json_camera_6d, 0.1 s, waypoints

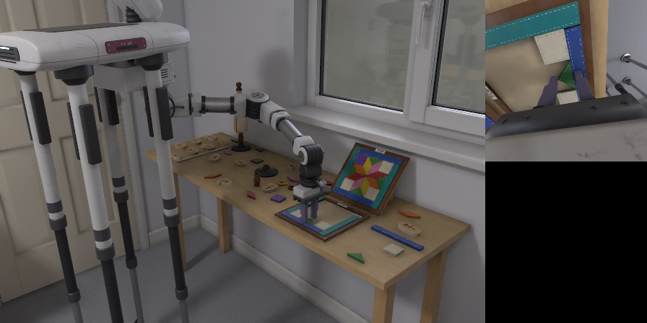R 224 186 1461, 3 93 37, -78 25 -57, 34. Base. Camera 741, -4 -93 -36
{"arm": {"position": [0.224, 0.186, 1.461], "rotation": [0.619, 0.271, -0.737, -0.785, 0.252, -0.567], "gripper": 0.034}, "base": [0.000, 0.000, 0.000]}

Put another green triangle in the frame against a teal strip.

{"arm": {"position": [0.198, 0.146, 1.457], "rotation": [0.684, -0.040, -0.728, -0.723, 0.097, -0.684], "gripper": 0.034}, "base": [0.001, 0.001, 0.000]}
